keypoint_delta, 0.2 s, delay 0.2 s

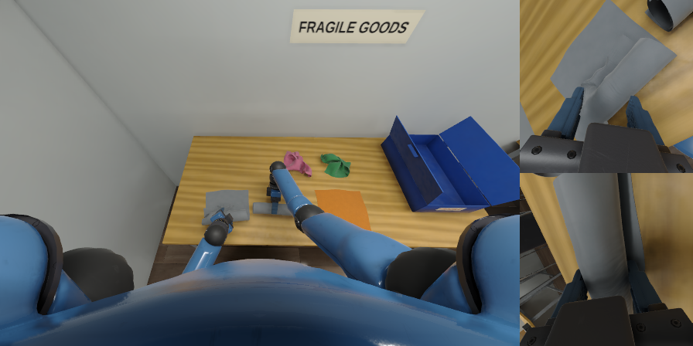R 76 869 328, -4 83 -56, 7 56 83, 55. L -163 811 264, -4 82 57, 56 50 -67, 60. Base. Head 0 58. Camera 902, 0 85 53, 100 0 0

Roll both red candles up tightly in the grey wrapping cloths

R501504498500505507499496492 L501499500514489520482500493 B500500500
